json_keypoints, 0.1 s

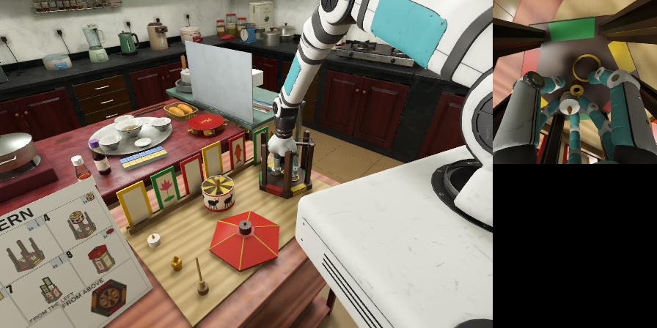R 673 -46 56, 4 3 -100, -13 99 2, 43, tips 0 -39 147, 44 -15 147, 7 11 149, -22 30 147, -32 -11 147. Base. Camera -47 360 642, 77 -29 -56, -38 -93 -3
{"arm": {"points": [667.7, -49.8, 176.0, 677.1, -77.6, 55.5, 668.6, -15.0, 56.9], "thumb": [0.0, -38.8, 146.8], "index": [44.4, -14.7, 146.9], "middle": [7.3, 10.8, 148.6], "ring": [-21.7, 29.9, 146.9], "little": [-32.1, -10.9, 146.9]}, "base": [0.0, 0.0, 0.000]}

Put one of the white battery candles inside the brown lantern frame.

{"arm": {"points": [667.3, -49.7, 176.0, 676.9, -78.5, 55.5, 668.1, -14.1, 56.9], "thumb": [0.0, -39.2, 146.8], "index": [44.4, -14.8, 146.8], "middle": [9.3, 13.8, 149.6], "ring": [-24.7, 33.9, 146.9], "little": [-36.1, -11.9, 146.9]}}
